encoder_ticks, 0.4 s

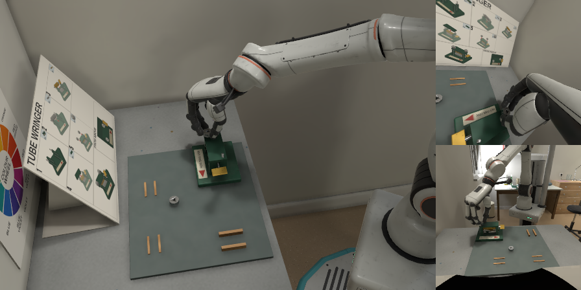R joints 2 5 113 -25 31 18, 643 -26 115, 0 1 -100, 97 -26 0, 15, tips 22 48 176, 34 83 178, 9 87 178, -14 60 80, -31 59 72. Torso joints 396. Base. Camera 251 732 934, 30 -63 -72, -91 -41 -2
2069,2102,3337,1766,2402,2253,15,22,48,176,34,83,178,9,87,178,-14,60,80,-31,59,72,396,0,0,2048

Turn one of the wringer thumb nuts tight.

1994,2132,3299,1473,2581,2669,1,24,71,168,32,71,174,9,74,173,-14,61,79,-30,59,73,396,0,0,2048
